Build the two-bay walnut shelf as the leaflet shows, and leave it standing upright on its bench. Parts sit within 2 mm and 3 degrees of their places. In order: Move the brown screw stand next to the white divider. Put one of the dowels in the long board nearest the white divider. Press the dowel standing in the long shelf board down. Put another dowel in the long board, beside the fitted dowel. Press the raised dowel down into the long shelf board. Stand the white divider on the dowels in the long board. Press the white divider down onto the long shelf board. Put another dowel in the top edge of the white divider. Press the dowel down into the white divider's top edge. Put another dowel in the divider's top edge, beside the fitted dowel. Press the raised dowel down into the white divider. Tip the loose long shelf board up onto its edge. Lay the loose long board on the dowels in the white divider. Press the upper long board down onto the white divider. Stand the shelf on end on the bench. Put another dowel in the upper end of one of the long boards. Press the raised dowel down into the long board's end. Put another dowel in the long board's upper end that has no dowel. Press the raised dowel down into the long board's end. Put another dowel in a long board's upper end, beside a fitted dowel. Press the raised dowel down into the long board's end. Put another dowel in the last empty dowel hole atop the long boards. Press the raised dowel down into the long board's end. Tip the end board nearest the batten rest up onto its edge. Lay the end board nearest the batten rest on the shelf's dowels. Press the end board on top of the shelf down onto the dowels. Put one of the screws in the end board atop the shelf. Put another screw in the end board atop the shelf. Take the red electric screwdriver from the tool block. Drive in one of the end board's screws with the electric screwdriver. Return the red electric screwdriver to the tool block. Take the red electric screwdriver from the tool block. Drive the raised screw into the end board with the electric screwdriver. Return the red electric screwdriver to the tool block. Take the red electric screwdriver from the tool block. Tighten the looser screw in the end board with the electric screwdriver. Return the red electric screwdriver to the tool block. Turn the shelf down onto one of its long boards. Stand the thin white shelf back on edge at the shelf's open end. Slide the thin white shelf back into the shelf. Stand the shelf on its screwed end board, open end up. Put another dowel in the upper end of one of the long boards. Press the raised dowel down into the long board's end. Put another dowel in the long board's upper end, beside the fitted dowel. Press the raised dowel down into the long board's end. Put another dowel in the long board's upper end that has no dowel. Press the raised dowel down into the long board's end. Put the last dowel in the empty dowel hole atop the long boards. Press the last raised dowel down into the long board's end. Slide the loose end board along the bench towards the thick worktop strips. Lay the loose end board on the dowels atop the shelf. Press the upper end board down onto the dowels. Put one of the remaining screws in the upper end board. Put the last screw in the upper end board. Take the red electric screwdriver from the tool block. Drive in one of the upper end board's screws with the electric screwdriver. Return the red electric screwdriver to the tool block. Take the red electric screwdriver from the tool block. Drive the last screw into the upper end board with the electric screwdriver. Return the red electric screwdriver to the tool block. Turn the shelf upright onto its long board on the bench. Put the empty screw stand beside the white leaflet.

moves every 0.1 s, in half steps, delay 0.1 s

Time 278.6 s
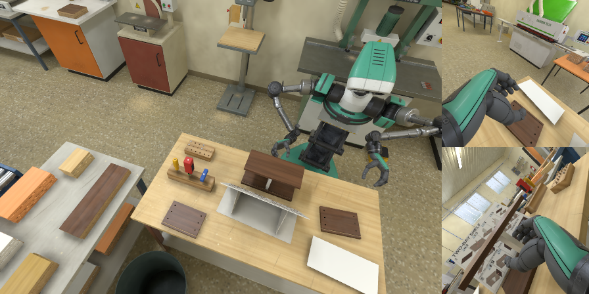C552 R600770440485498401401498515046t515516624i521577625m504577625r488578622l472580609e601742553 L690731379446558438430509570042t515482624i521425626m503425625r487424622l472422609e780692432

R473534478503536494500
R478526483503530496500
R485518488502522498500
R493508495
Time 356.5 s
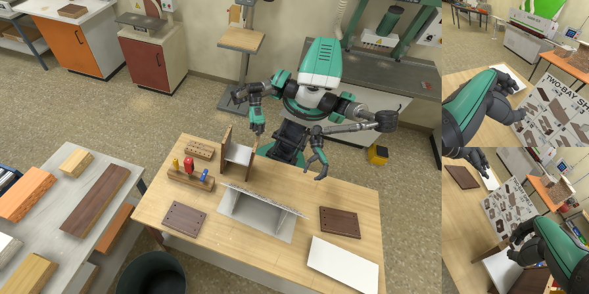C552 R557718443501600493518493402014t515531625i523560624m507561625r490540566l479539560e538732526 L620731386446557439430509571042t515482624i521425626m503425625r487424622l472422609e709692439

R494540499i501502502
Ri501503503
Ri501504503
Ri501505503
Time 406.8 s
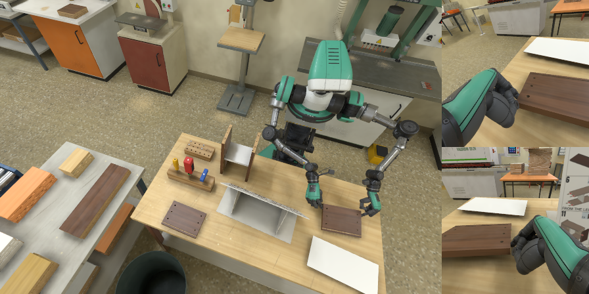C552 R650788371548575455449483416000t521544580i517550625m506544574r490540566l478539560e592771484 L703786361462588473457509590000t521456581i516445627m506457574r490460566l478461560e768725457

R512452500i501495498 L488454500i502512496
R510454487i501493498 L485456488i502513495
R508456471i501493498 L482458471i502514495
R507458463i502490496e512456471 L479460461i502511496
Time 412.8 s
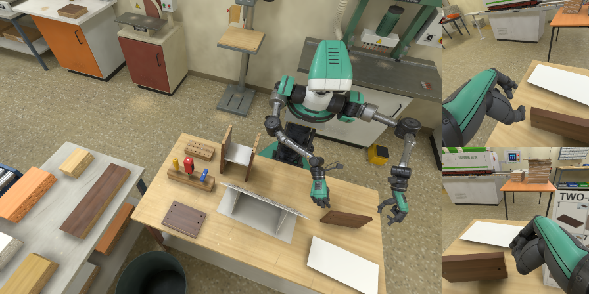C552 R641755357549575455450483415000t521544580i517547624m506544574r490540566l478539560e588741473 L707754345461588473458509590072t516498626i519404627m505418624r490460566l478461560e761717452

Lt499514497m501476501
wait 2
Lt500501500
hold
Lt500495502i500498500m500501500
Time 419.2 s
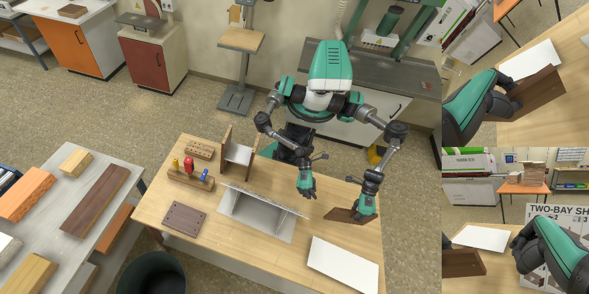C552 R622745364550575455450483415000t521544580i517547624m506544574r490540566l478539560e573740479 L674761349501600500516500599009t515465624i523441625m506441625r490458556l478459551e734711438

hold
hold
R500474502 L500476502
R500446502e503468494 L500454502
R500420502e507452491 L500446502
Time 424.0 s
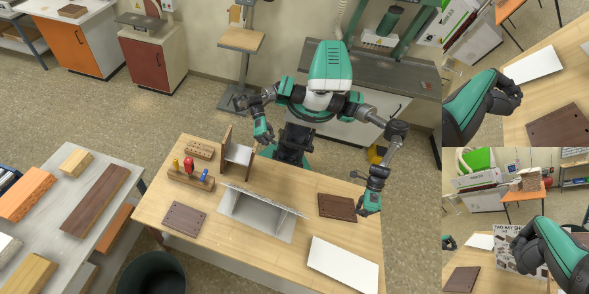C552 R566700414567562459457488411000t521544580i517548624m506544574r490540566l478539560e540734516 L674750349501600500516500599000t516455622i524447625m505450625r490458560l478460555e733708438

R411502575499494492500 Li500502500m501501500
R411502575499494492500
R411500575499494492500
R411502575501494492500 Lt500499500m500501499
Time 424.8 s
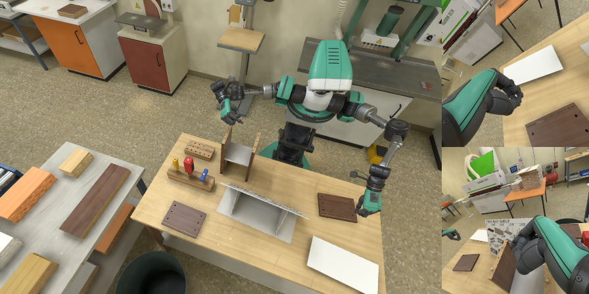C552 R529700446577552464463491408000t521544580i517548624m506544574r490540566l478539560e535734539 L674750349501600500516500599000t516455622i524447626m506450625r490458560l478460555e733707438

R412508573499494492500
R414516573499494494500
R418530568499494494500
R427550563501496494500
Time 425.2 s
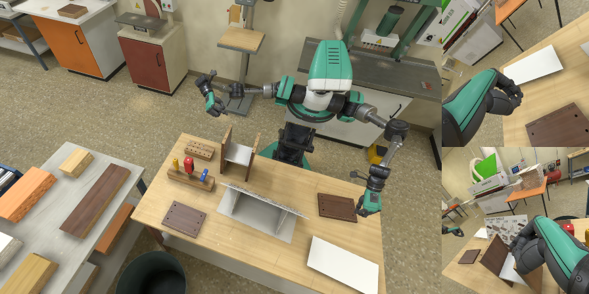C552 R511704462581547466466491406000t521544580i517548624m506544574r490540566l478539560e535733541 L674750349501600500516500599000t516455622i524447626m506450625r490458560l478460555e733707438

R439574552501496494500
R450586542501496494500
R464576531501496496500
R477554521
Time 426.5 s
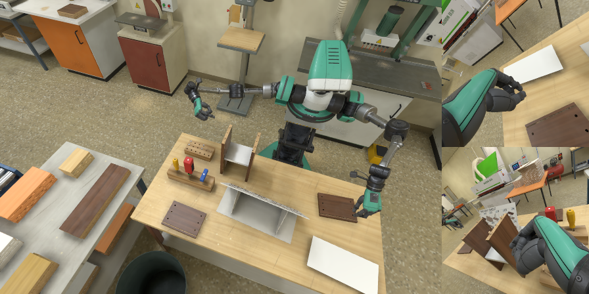C552 R499723473584544468468493405000t521544580i517548624m506544574r490540566l478539560e535736544 L674750349501600500516500599015t550440614i530403626m507417633r490460586l482461565e733707438

Lt510459460i498458475m497435474r493401518l477425528
Lt494471473i496484486m497468480r496422484l482427502
Lt497488486i496497497l494462489
Lt497500501i494511510m499508506r500492494l500489492
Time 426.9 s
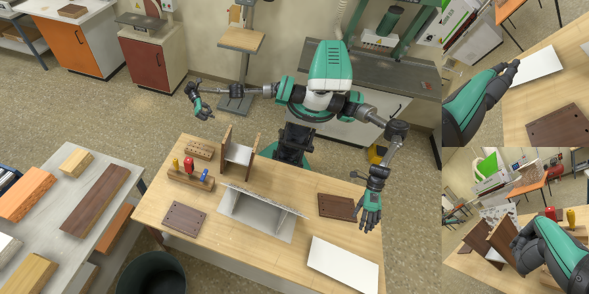C552 R499723473584544468468493405000t521544580i517548624m506544574r490540566l478539560e535736544 L674750349501600500516500599028t560399575i527361602m504352607r482360601l459386593e733707438

Lt497516511i490542525m499549519r501520513l501507504
Lt486530514i492572524m501591499r504574515l508542511
Lt474542507i495570512m502587465r507597479l516572489
Lt469541495i499550499m502552449r507572451l515562466
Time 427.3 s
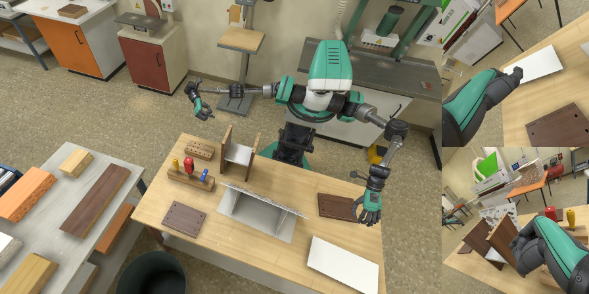C552 R499723473584544468468493405000t521544580i517548624m506544574r490540566l478539560e535736544 L674750349501600500516500599000t546426588i517428629m505441609r486432614l463432603e733707438

Lt476529493i501523496r504529456l515530461
Lt487513495i501509498m501503487l506505476
Lt497504498r500501494
R504494499 L504502503502498500500t498503499i500502499r500500496l501500495
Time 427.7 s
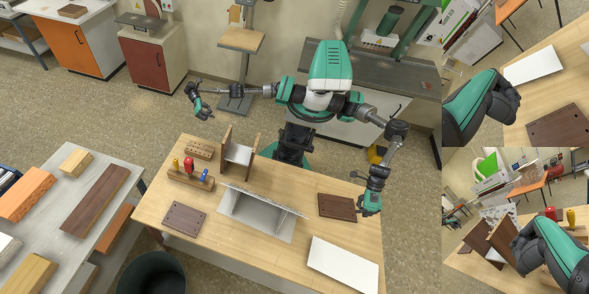C552 R499723473584544468468493405000t521544580i517548624m506544574r490540566l478539560e535736544 L674750349501600499516500599000t523453581i517450625m506456574r490460569l478461561e733707438

R519476490500498500500e499494508 L518514515506494503500l500500498
R535452480497496504500 L537530527509488505500i500502500
R552430473497496506500 L555544540515482508500i500503499
R565418466497496508500 L566552547519476509500
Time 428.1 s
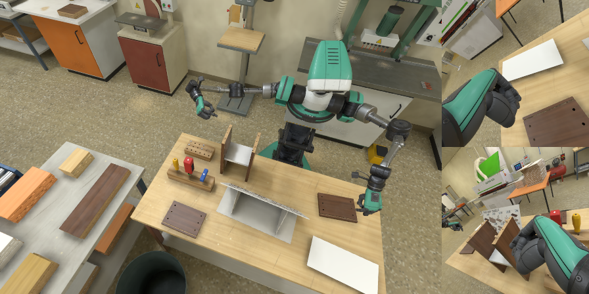C552 R505714469584546470471491405000t521544580i517548624m506544574r490540566l478539560e535734544 L681756354497600506508494600000t521456581i517453624m506456574r490460566l478461560e740709440

R576424460497494508500 L570556552521474509500i500501500
R583438454497492508500 L570558552521476511500
R591462450497492508500 L570560552521476511500i500499501
R598482446497492510500e500506500 L572560552521476509500i500499500
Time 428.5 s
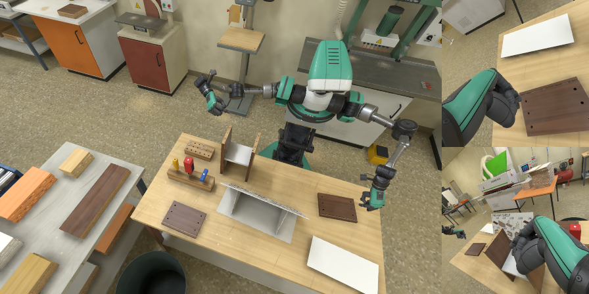C552 R522702459582551473476488404000t521544580i517548624m506544574r490540566l478539560e535734541 L695769366487597519490480598000t521456581i517453624m506456574r490460566l478461560e754715447

R600492445497492510500e502508500 L570558552521476509500
R602494445495494507500e502512488 L566554549521476509500
R602498445495494507500e501514474 L553544539517480506500i500498501
R600500445495492509500e502512466 L537530527511486506500i500498501
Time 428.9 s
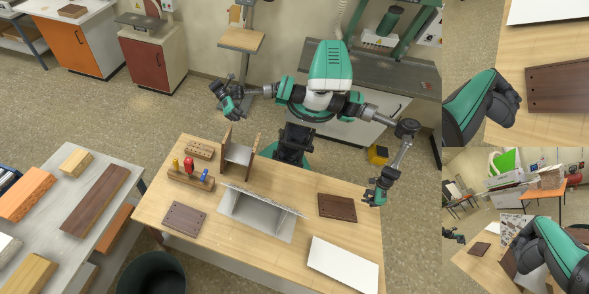C552 R544701448580556477483484403000t521544580i517548624m506544574r490540566l478539560e535736538 L708780376477593529476466591000t521457581i518455624m506456574r490460566l478461560e764720454

R600500445497492510500e504506456 L518516515
R600498445497492510500e507504450 Li499499500
R602496445495494509500
R602498445495494509500
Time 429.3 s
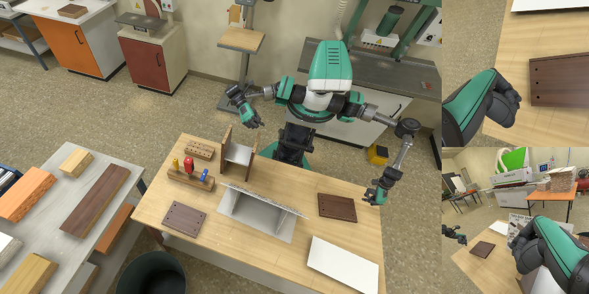C552 R565701436577561480490481402000t521544580i517548624m506544574r490540566l478539560e537738528 L710782378475592530474464589000t521456581i518454624m506456574r490460566l478461560e766721455

R602498445495492509500
R600498445497492510500 Li500498501
R602498445497492510500
R602498445495494509500
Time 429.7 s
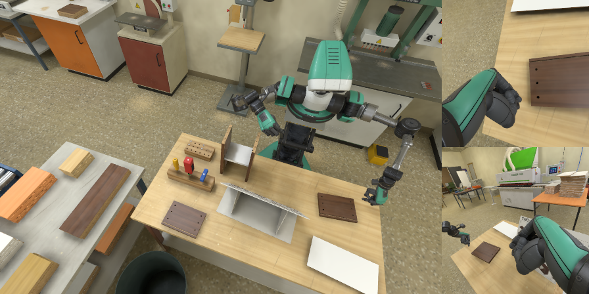C552 R587701424573566483498478403000t521544580i517548624m506544574r490540566l478539560e541737513 L710782378475592530474464589000t521456581i518453624m506456574r490460566l478461560e766721455

R602498445495494507500e533484436
R600498445497494510500e537478436
R600498445497492510500e543478435
R600502445495492509500
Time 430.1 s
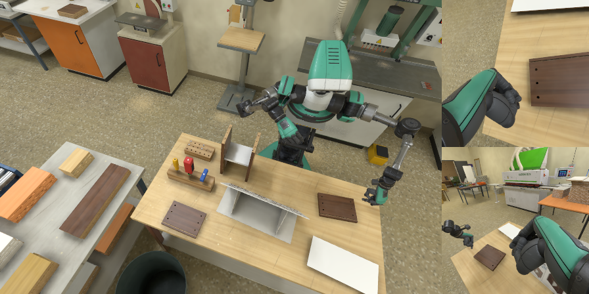C552 R609700412569571486505476403000t521544580i517548624m506544574r490540566l478539560e549732498 L711782378475592530474464589000t521456581i518453624m506456574r490460566l478461560e766721455

R600508445495494509500
R600516447495494509500
R596528448497494510500
R589544449497494508500
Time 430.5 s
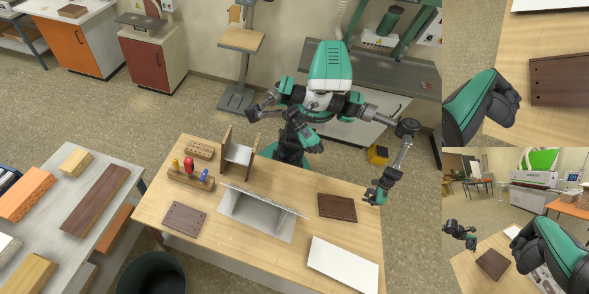C552 R630704400564576488513474404000t521544580i517548624m506544574r490540566l478539560e561729486 L711782378475592530474464589000t521456581i518453624m506456574r490460566l478461560e766721455

R579562454495494507500
R564580462495494507500e529524480
R541596477497496506500
R522610487497498504500
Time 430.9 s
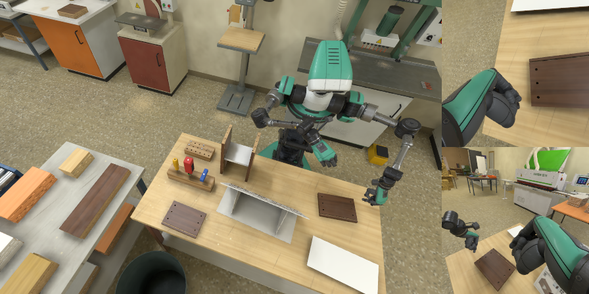C552 R644720393560579489519472406000t521544580i517548624m506544574r490540566l478539560e568734481 L711782378475592530474464589000t521456581i518453624m506456574r490460566l478461560e766721455

R511614491497498504500
R511614493499498504500
R511614495499496504500
R511616495e500550516
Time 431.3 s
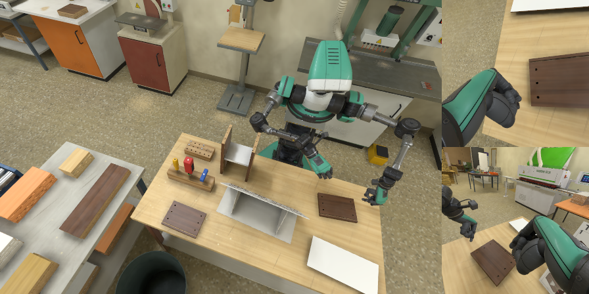C552 R646745391558581489522472407000t521544580i517548624m506544574r490540566l478539560e568747483 L710782378475592530474464589000t521456581i518453624m506456574r490460566l478461560e766721455

R511614495497498504500e502546516
R511612495497498504500e506546513
R511614495499496504500e511546511
R509608495499496504500
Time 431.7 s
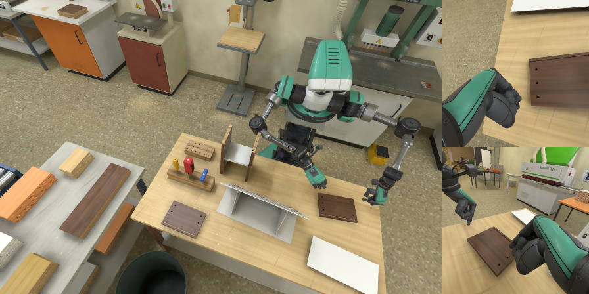C552 R649769390556582490525472407000t521544580i517548624m506544574r490540566l478539560e569757486 L711782378475592530474464589000t521456581i518453624m506456574r490460566l478461560e766721455

R506586497
R504562499498500502500
R502530498498500502500
R500510500
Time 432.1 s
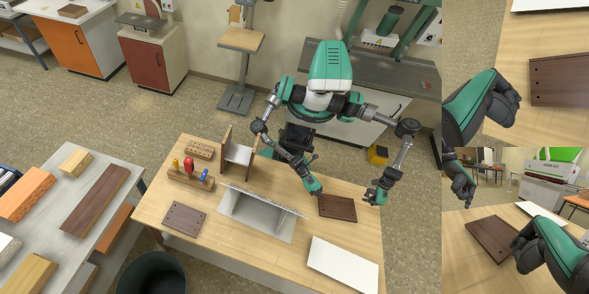C552 R650783389555583490526471408000t521544580i517548624m506544574r490540566l478539560e572762487 L711782378475592530474464589000t521456581i518453624m506456574r490460566l478461560e766721455

hold
hold
R498518502 L500520502
R496538503 L498540502
R496552503 L496552501
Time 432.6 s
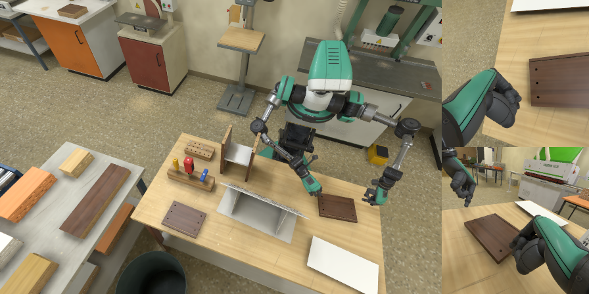C552 R649786389555583490526471408000t521544580i517548624m506544574r490540566l478539560e572764488 L710785378475592530474464589000t521456581i518453624m506456574r490460566l478461560e765722455

R496550501 L494552501
R498544502 L496546503e495504493
R502534502 L498536502e493500493
R502526500 L498526500
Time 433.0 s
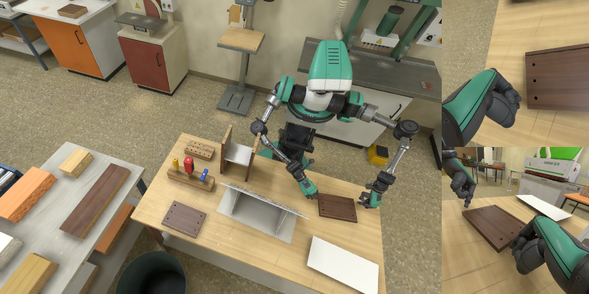C552 R649796390555583490526471408000t521544580i517548624m506544574r490540566l478539560e573768490 L709795378476592531474463589000t521456581i518453624m506456574r490460566l478461560e764724454

R502518500 L500518500
R500512502 L502512502
R500508502 L500506502i499498501
hold
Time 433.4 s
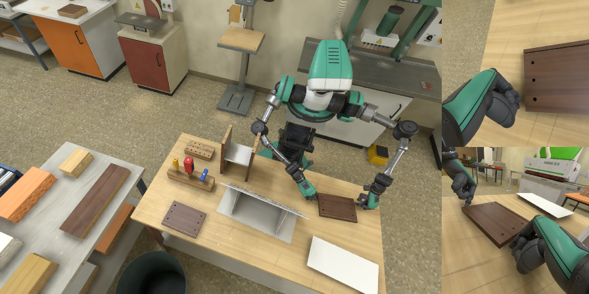C552 R649799390555583489526470408000t521544580i517548625m506544574r490540566l478539560e574768490 L709798378475592530474464590000t521456581i518455624m506456574r490460566l478461560e764724453

hold
R510502499 L489500505
R521498497i500499500 L479496507i499495502
R525498495 L475494505
R521498495 L479496503
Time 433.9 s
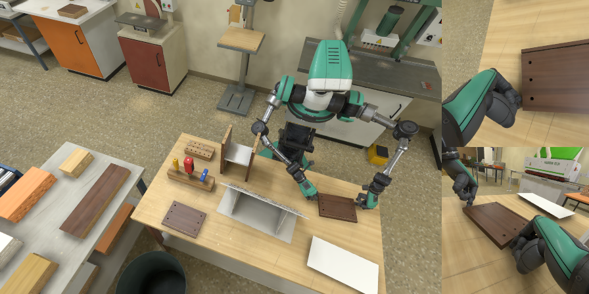C552 R651799389555583490526471408000t521544580i517546624m506544574r490540566l478539560e575768489 L707798379476592530474464590000t521456581i517452624m506456574r490460566l478461560e763724452

R518496498 L481496504
R516492502i499506502 L485494504
R516484502i499508503 L488490502i500502499
R514474502i498510503 L487482504
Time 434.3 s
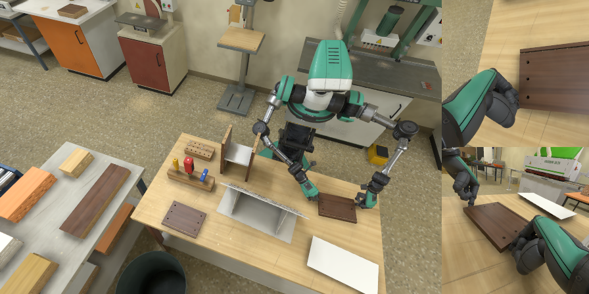C552 R652798389554583490526472408000t521543580i518541622m506544574r490540566l478539560e576768489 L706797379476592530473464589000t521456581i516446626m506456574r490460566l478461560e763723452

R512464504i498510504e493486493 L489470507i500504499
R513458508i498512504 L489460511i501505499
R515454512i498512504 L490456513i501506498
R515452512i498511504 L492454515i501509498
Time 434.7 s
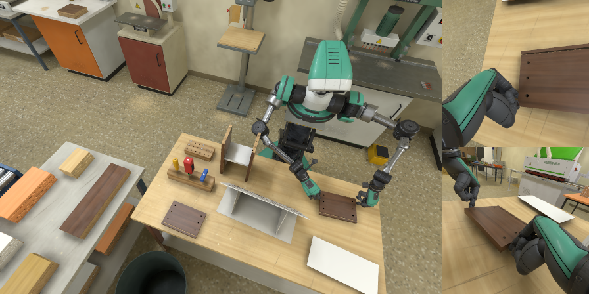C552 R653792390554583490526472408000t521544580i518541622m506544574r490540566l478539560e574765488 L706791380476592530473464589000t521456581i515442627m506456574r490460566l478461560e764722454

R513450512i498512504 L492452513i502513497
R511450508 L491452509i502515496
R508452499i498513504 L490454501i503516496
R508454487i497515505 L487456490i502513496e489480489
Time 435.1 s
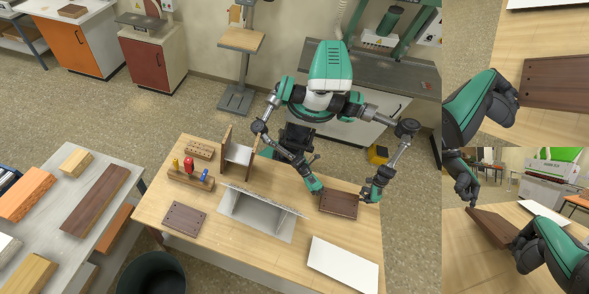C552 R653783391554583489526472408000t521544580i519541621m506544574r490540566l478539560e572762487 L706782382476592530473464589000t521456581i516445626m506456574r490460566l478461560e765721455

R506456471i497515505 L484458472i502514495
R505458460i497516505 L481462461
R508464473 L483468474i502514495
R511468489i497517506 L485470492i502514495
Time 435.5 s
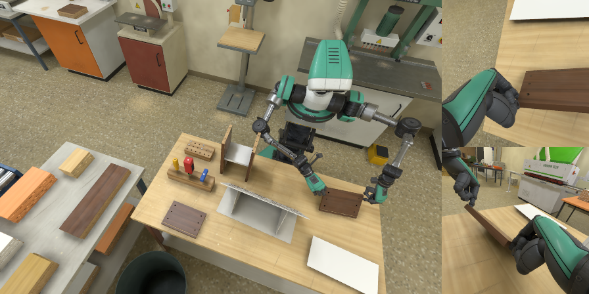C552 R651775385554583490526472408000t521544580i518543622m506544574r490540566l478539560e575757483 L705774375476592530473464589000t521456581i516448626m506456574r490460566l478461560e761717452

R514476502 L487478504500502502500
Ri498513504 Li503516494
Ri498511503 Li503518493
Ri498511503
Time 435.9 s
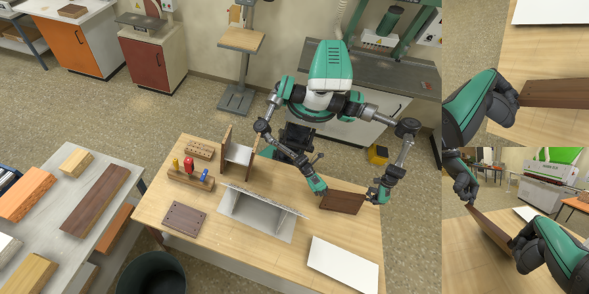C552 R651772384554584490526472408000t521544580i518544622m506544574r490540566l478539560e575756483 L705771375476592531473463589000t521456581i517450625m506456574r490460566l478461560e761717452

Ri498513505 Li503517493
Ri498513505
Ri498512505 Li502513494
Ri498511504
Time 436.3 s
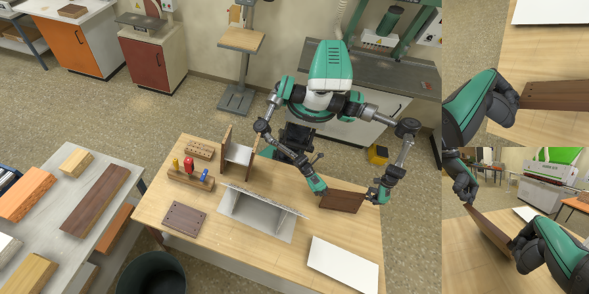C552 R651772384554584489526472408000t521544580i518542622m506544574r490540566l478539560e575756483 L705771375476592531473463589000t521456581i518455624m506456574r490460566l478461560e761717452

R516496500 L486498502
R515498490 L484504496
R513498481 L481506487i502512495
R509498475 L481504479
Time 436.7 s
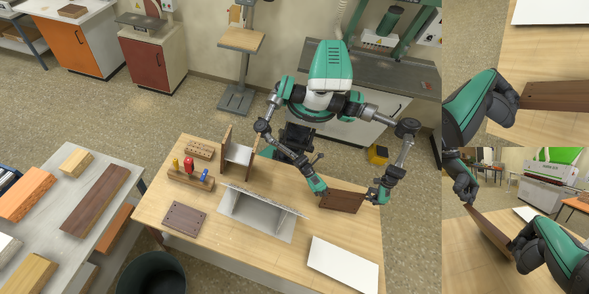C552 R651772383554583490526471408000t521544580i519538620m506544574r490540566l478539560e577756481 L705772374476592531473463589000t521457581i518455623m506456574r490460566l478461560e760717451

R510498473i497515506 L479500473
R510500471i497516506 L478498471
R510500471i497517506 L478498471i501508496
R510502473 L477500473
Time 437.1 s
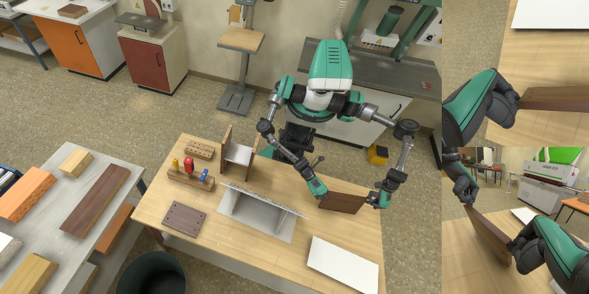C552 R650771377554583490526471408000t521544580i519537619m506544574r490540566l478539560e581754478 L704772368476592531473463589000t521457581i519458622m506456574r490460566l478461560e755716447

R511502477i497517507 L479500477i501507497
L479502489i500506497
Ri497515506 Li501505498
Ri498514505 Li501505498
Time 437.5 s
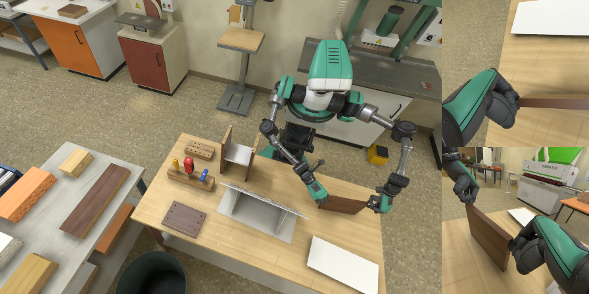C552 R649771373554583490526472408000t521544580i519540621m506544574r490540566l478539560e584753477 L703772363476592531473463589000t521457581i518457623m506456574r490460566l478461560e752716445

Li500503498
Li500504498
R514502500 L488504502
R508504497 L492506499
R504504497i498512505 L496506497
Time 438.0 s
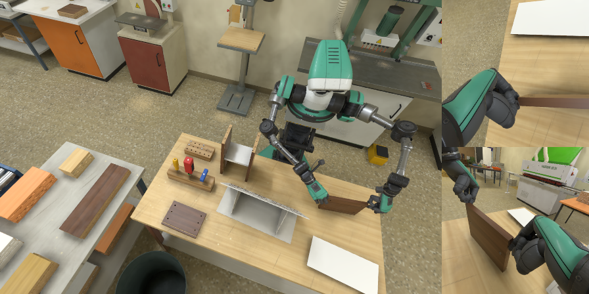C552 R649771373555583489526471408000t521544580i519541621m506544574r490540566l478539560e584753477 L703772363476592530474464589000t521457581i518456623m506456574r490460566l478461560e751716445

R500506498 L500506498i500503499
R498504500 L504504499i500502499
R496504501i498508503 L508502499i500500499
R492500503i499504502 L512500500
